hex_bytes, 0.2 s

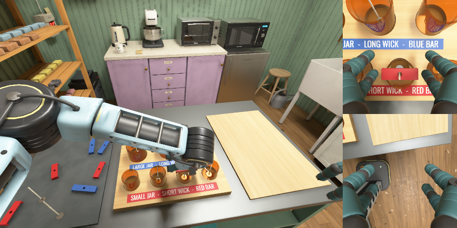R 370 315 160, 0 98 20, 100 0 0, 76, tips 19 -46 131, 19 46 131, -19 46 131, -19 -47 131. L 44 460 314, -6 90 43, 99 0 13, 77, tips 19 47 131, 19 -47 131, -19 -46 132, -19 46 132. Base. Camera 547, 0 62 78, 100 0 0

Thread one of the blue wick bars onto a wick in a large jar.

8008008008008008005068008008008008008008008008008008008008187FF7C280080080047A80081F7F98007DC8008007CC7FA80082B7F8800800800
